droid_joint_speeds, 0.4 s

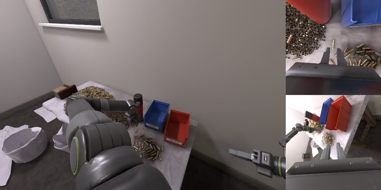R joints 49 -12 58 55 -95 -18, 571 137 262, -22 82 -53, 65 -29 -71, 17. L joints -27 70 93 65 -56 29, 295 620 93, 15 9 -98, 50 -87 0, 20. Torso joints 583. Camera 93 82 761, 37 73 -57, 89 -45 0

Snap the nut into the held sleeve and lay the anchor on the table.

[0.00, 0.00, 0.00, 0.00, 0.00, 0.00, 0.84, -0.06, 0.11, 0.06, 0.07, 0.04, 0.06, 0.82, 0.000]
